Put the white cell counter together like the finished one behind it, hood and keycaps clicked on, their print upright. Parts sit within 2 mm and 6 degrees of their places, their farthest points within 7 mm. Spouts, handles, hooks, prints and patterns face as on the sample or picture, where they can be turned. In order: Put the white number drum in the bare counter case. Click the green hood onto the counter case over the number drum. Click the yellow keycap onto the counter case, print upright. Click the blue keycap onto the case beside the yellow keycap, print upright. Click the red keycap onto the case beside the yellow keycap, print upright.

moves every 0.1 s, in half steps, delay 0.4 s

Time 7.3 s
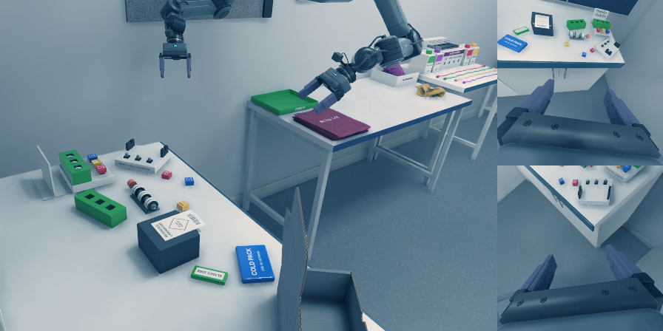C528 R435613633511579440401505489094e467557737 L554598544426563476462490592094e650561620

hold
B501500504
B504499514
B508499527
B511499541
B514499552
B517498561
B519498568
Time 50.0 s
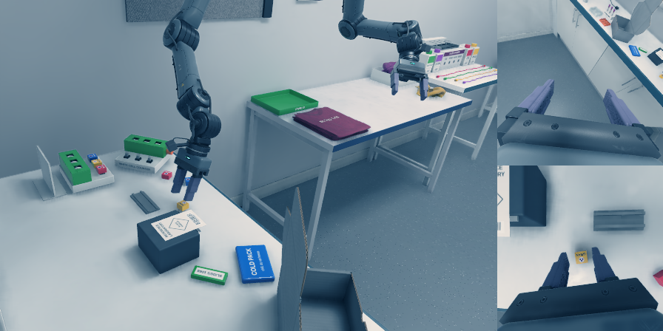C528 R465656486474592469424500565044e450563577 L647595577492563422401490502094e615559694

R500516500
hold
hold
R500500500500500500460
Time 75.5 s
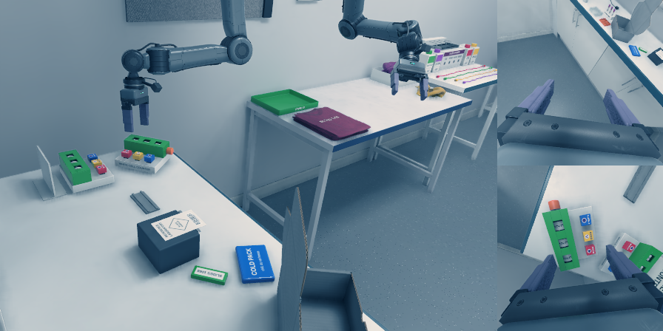C528 R417635551505598482477484404094e494575603 L647595577492563422401490502094e615558694

hold
hold
hold
hold
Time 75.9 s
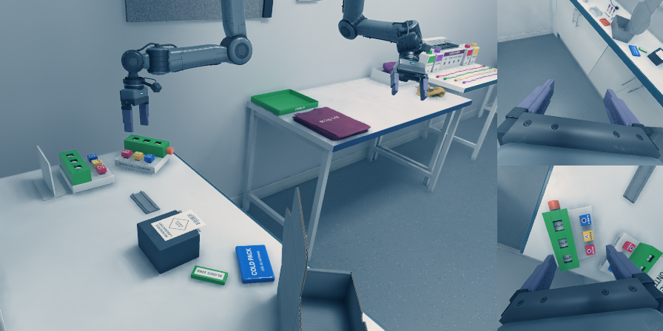C528 R417635551505598482477484404094e494575603 L647595577492563422401490502094e615558694

hold
hold
hold
hold
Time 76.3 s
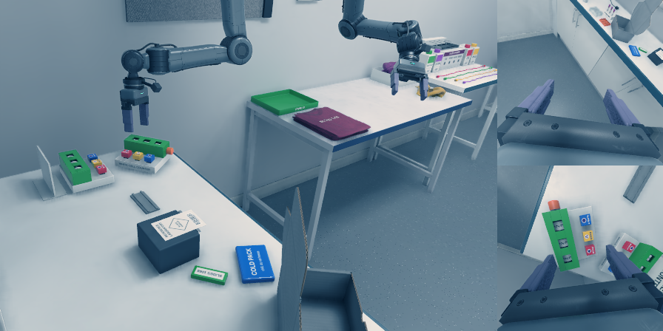C528 R417635551505598482477484404094e494575603 L647595577492563422401490502094e615558694

done
